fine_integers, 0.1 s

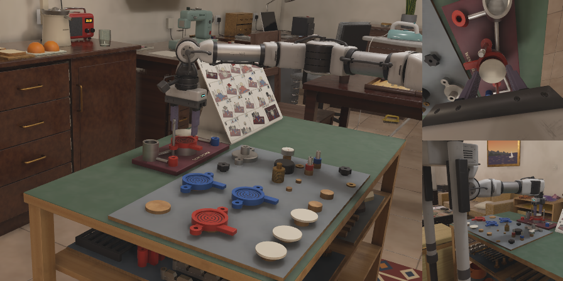R 906 76 84, 0 0 -100, 100 0 0, 57. Base. Camera 153 1233 497, 47 -83 -31, -86 -51 6
90604,7571,8442,22241,22179,-37,5712,0,0,0

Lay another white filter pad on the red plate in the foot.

90583,7668,7342,22243,22178,-37,5515,-1,2,0
